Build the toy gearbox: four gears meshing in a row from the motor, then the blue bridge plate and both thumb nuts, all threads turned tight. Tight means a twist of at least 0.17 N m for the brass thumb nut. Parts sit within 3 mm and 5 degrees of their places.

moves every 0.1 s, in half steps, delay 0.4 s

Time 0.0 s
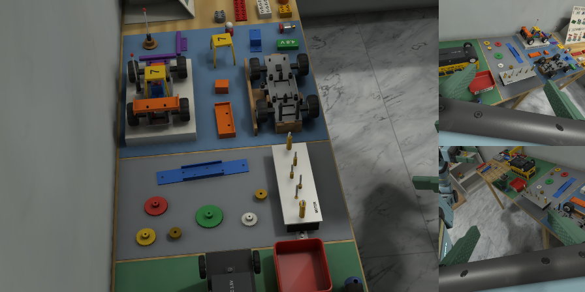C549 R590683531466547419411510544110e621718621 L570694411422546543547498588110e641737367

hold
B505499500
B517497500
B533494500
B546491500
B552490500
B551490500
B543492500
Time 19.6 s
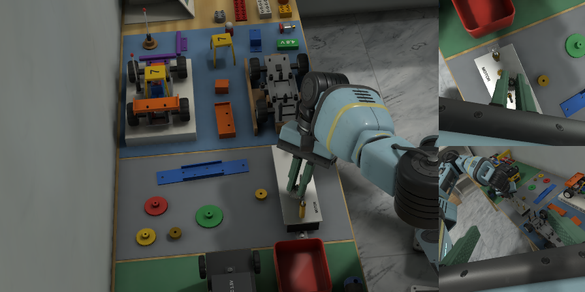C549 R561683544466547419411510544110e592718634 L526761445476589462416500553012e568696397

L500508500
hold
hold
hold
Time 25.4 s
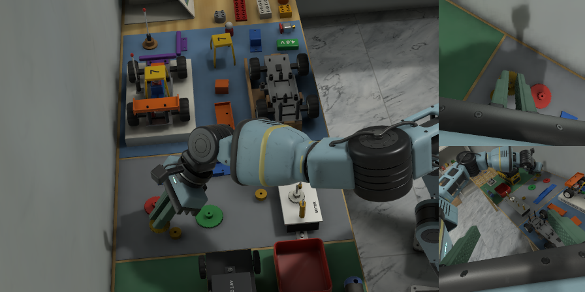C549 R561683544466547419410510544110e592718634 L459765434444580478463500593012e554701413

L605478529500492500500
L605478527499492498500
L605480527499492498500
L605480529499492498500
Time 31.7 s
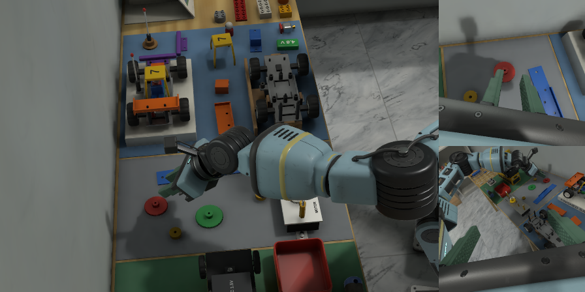C549 R561683544466547419411510544110e592718634 L459761451438574524536500593028e561699403

hold
L500502500
L498514501
L498530501e489500512
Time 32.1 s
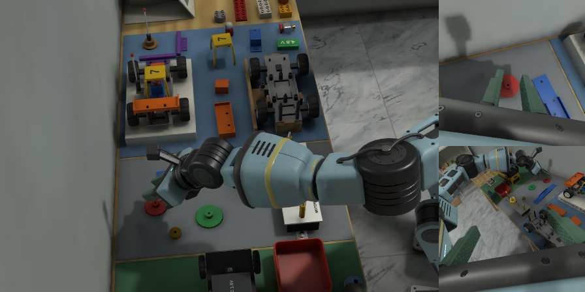C549 R561683544466547419411510544110e592718634 L453763452439573530544500590028e557704409

L500538500497500499500
L500534500
L500532500
L500524500
L500512500
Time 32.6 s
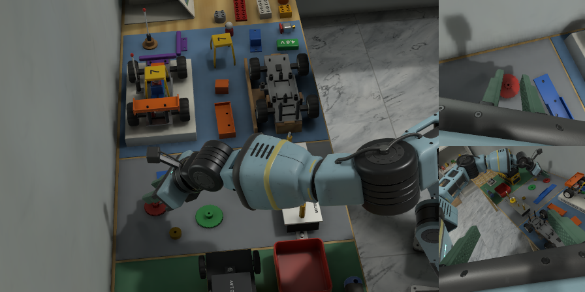C549 R561683544466547419411510544110e592718634 L453767452439573530543500590028e556704410

hold
hold
L501500502500500500472
hold
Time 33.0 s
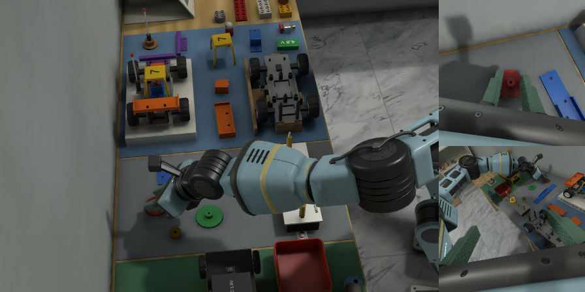C549 R561683544466547419411510544110e592718634 L453773452439574529543500590028e555706411

hold
hold
hold
hold
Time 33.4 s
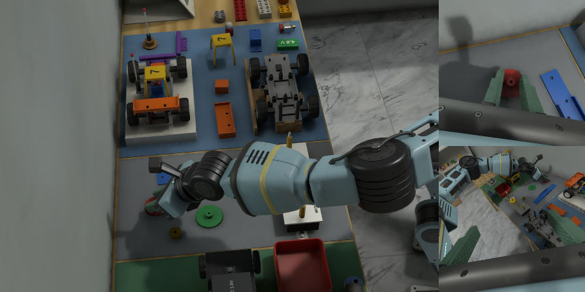C549 R561683544466547419411510544110e592718634 L453773452439574529543500590018e555706412

L504484501
L515470501500502500500
L548464504500504500500
L584468509502504499500
L602470513502506499500
L607470515500506500500
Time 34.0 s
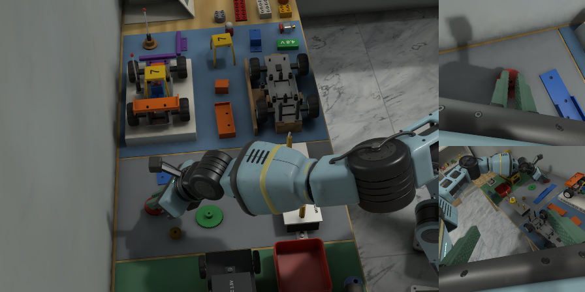C549 R561683544466547419411510544110e592718634 L453772452439574529543500590012e555705411

L607472515499506498500
L606472513499506498500
L606472513500506500500
L606472513500506500500
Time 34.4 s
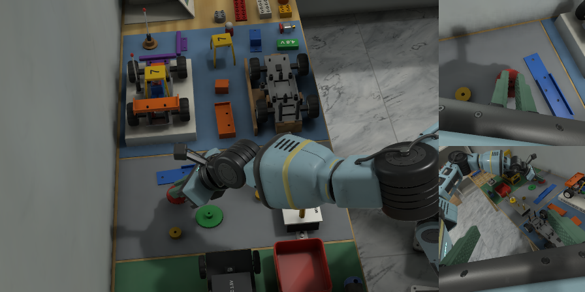C549 R561683544466547419410510543110e592718634 L468765454439573531546500589012e564697400

L606472513501506497500
L606470513501506497500
L605472514500508500500
L598474512
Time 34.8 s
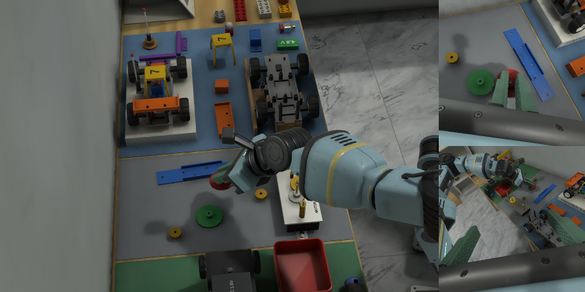C549 R561683544466547419410510544110e592718634 L488759456441573533549501587012e578697388

L571490509499504498500
L540506505
L518512502499502498500
hold
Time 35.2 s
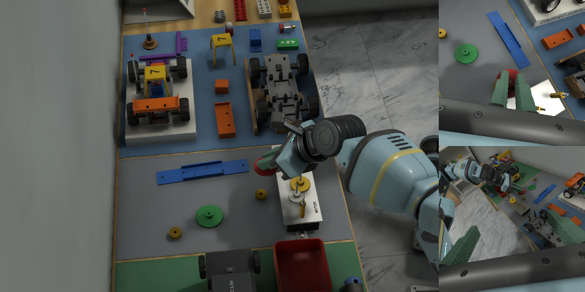C549 R561683544466547419410510544110e592718634 L511753459442573536553500585012e593703380

hold
hold
hold
L500504500
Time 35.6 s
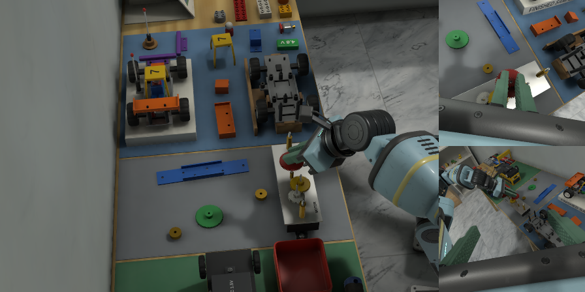C549 R561683544466547419411510544110e592718634 L524752461443573537555500583012e600708377

L501508502
L501510502
L500510500
L500510500
L500510500
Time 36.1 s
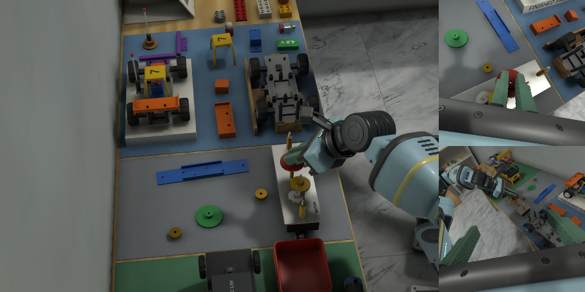C549 R561683544466547419411510544110e592718634 L524752461444574538555500583012e600708377

L500510500
L500510500
L500510500
L500510500
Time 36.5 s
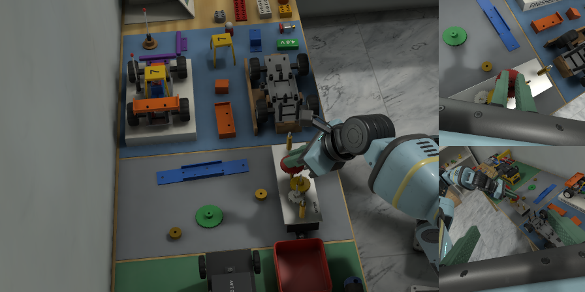C549 R561683544466547419411510544110e592718634 L524755461444574538555500583012e600708378

L500512500
L500512500
L500510500
L500508500
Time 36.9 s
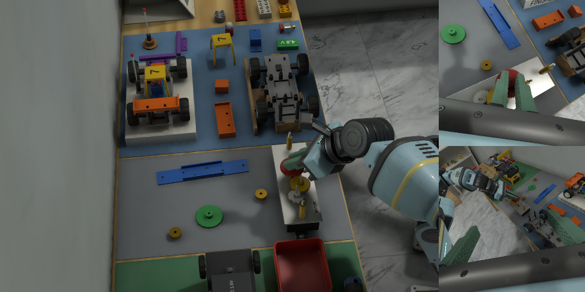C549 R561683544466547419411510544110e592718634 L524757461444574538555500583012e599708378

L500508500
L500508500
L500506500
hold
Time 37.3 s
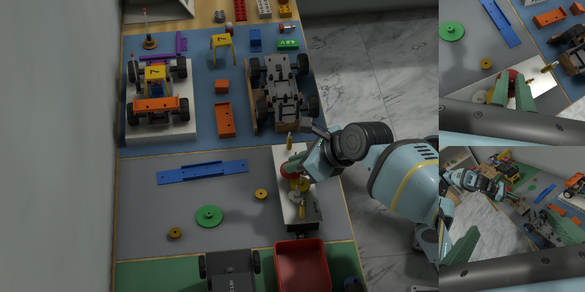C549 R561683544466547419411510544110e592718634 L524759461444574538555500583012e599708378

hold
hold
L500502500500500500510
L500502500500500500506
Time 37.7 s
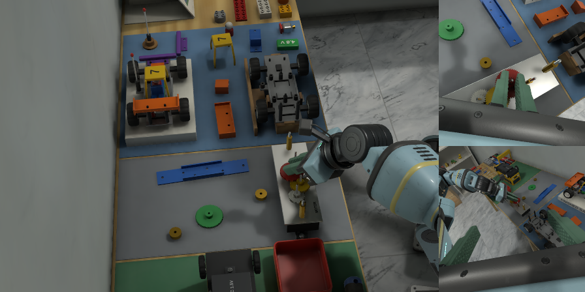C549 R561683544466547419411510544110e592718634 L524761461444574538555500583012e599708378

hold
hold
L500492500
L500478500
L497458499
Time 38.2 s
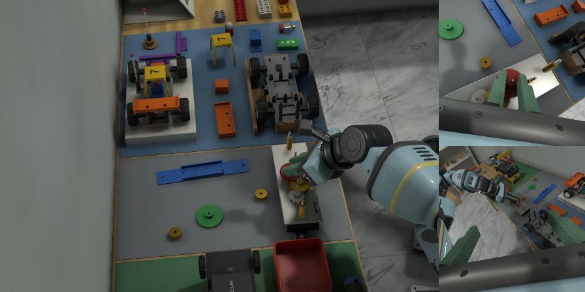C549 R561683544466547419411510544110e592718634 L524761461444574538555500583018e599708378

L495436498500496500500
L480440492499488498513
L456468484497478497500
L441500476496470495500
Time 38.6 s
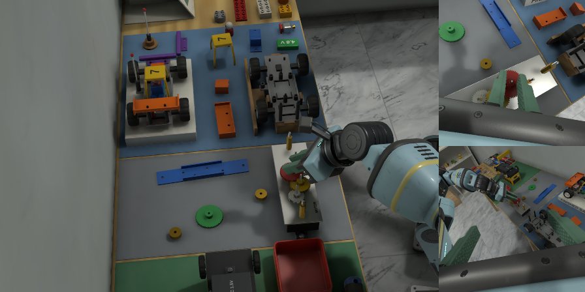C549 R561683544466547419411510544110e592718634 L524758461444574538555500583018e599708378

Re500500500 L436516474498466494500e452472521
L437522471498466494500
L438526473499466496500
L438524473499466496500
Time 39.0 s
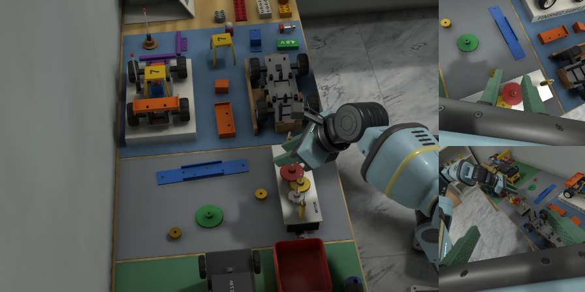C549 R561683544466547419411510544110e592718634 L518748459441575530545500589031e596705379

L438524473498466494500
L438522473500466494500
L440524474500466494500
L442524474500466494500
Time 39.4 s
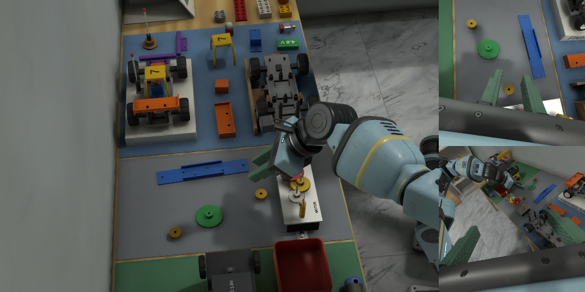C549 R561683544466547419411510544110e592718634 L506753453439577516525500597031e586699384

L440524474501466496500
L448522478501470496500
L465520485499480496500
L480514490499488498500
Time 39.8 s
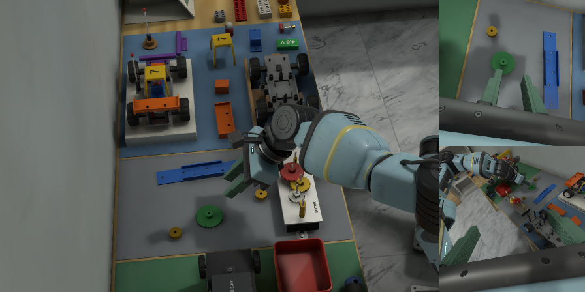C549 R561683544466547419411510544110e592718634 L491759447441581498496500600031e574694392

hold
hold
hold
hold
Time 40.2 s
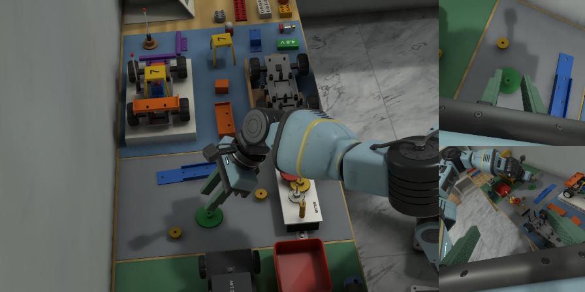C549 R561683544466547419411510544110e592718634 L481763443445583487477501597031e566693400

L500516500
L500530500e494518502
L500538500
L497536499
L498528501
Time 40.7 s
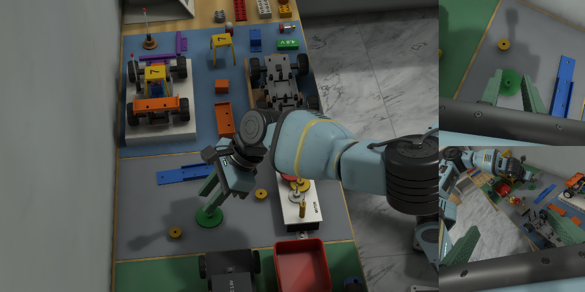C549 R561683544466547419411510544110e592718634 L481764443445583486476500597031e565693401

L500522500
hold
L500504500
hold
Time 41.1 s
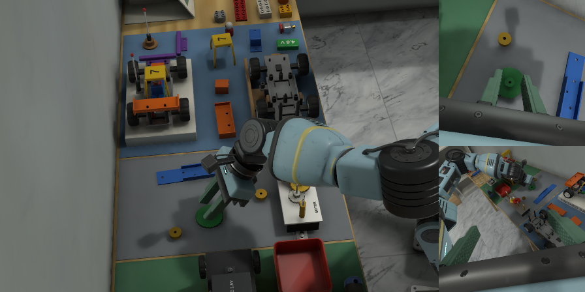C549 R561683544466547419411510544110e592718634 L481771443445583486476500597031e563696402

L500500500500500500469
hold
hold
hold
hold
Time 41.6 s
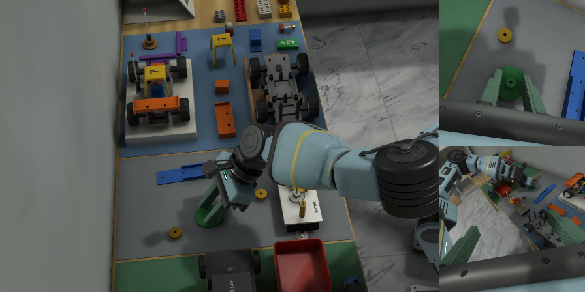C549 R561683544466547419411510544110e592718634 L481773442445582486476500597031e563697402

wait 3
L505484502
L513468508
L540458522
L568456537500498500500
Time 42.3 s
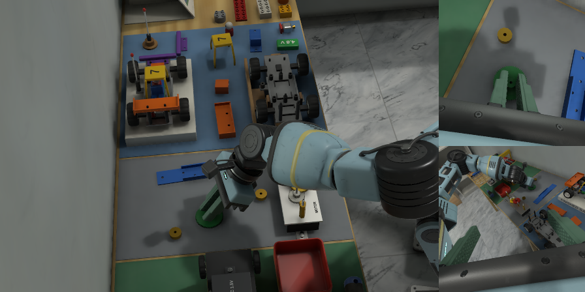C549 R561683544466547419411510544110e592718634 L481773442445583486476500597014e563697402

L584454547500496500500
L587456548500496500500
L587456550500496500500
L587454550499496498500e503484501
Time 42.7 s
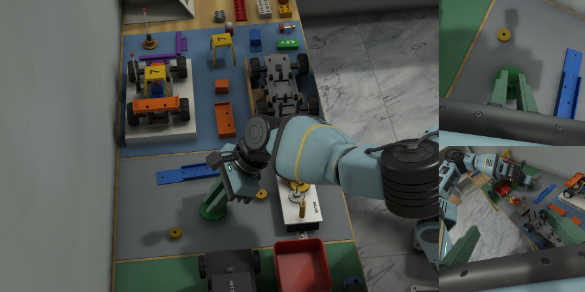C549 R561683544466547419411510544110e592718634 L485768445445583486476500597014e565695400

L587454550499496498500
L587458550
L580470546500496500500
L569486539
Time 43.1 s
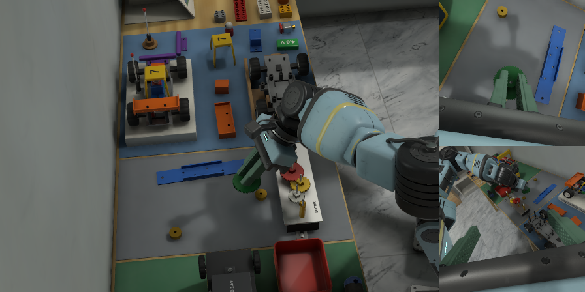C549 R561683544466547419411510544110e592718634 L500760453445582485474500597014e568690398

L543508525
L517520511
L503518503
hold
